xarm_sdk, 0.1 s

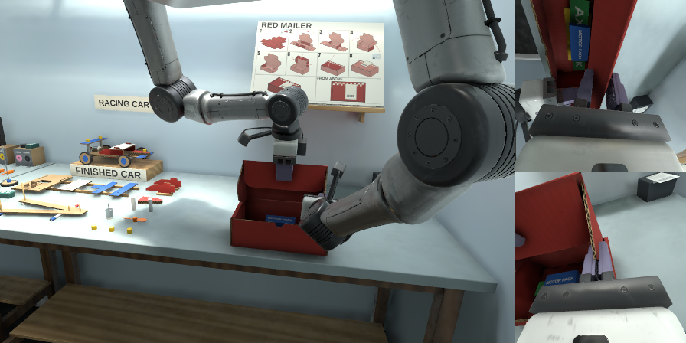R 265 -139 114, 94 33 -11, 33 -94 -3, 2. L 248 -39 176, 26 10 -96, 89 36 28, 24. Base. Camera -441 -357 395, 83 48 -28, 51 -86 4
right.set_servo_cartesian([264.9, -138.8, 114.0, -162.5, -83.3, 1.8])
right.set_gripper_position(18)
left.set_servo_cartesian([247.6, -38.7, 176.3, 164.0, 0.1, 112.1])
left.set_gripper_position(216)
base.move(0.0, 0.0, 0.0)

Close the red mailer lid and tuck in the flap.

right.set_servo_cartesian([264.9, -138.8, 114.0, -161.8, -83.5, 1.1])
right.set_gripper_position(144)
left.set_servo_cartesian([248.3, -36.3, 173.6, 163.9, 0.1, 112.2])
left.set_gripper_position(209)
